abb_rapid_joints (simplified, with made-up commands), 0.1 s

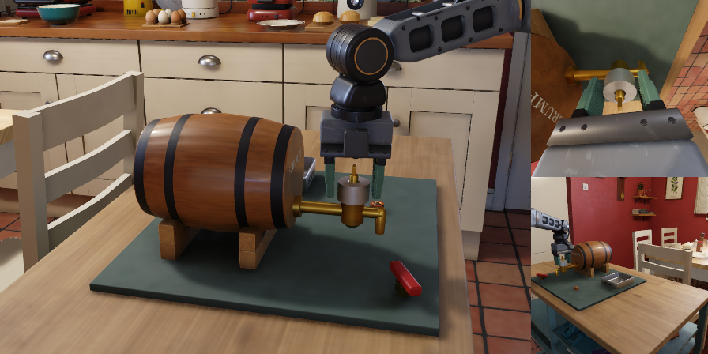R joints -27 35 67 0 77 114, 547 250 117, 0 1 -100, -100 -5 0, 53. Torso joints 325. Camera 531 1060 438, 16 -92 -36, -99 -17 -1
MoveAbsJ [-27.0,35.3,67.5,0.4,76.9,113.8], v10, fine, tool0;
g_MoveTo 53.3;
Set_torso [325.2];

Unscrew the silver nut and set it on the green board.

MoveAbsJ [-27.1,35.3,67.4,0.3,77.0,141.0], v10, fine, tool0;
